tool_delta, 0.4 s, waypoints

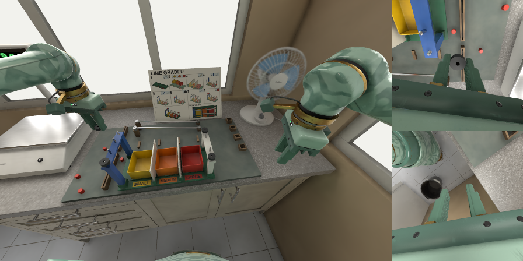R 236 298 215, 0 100 1, 28 -1 96, 31. L -352 316 349, 0 100 0, -99 0 14, 26. Base. Camera 532, 0 69 72, 100 0 0

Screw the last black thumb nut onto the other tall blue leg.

R500500500 L495471500500501411475 B500500500
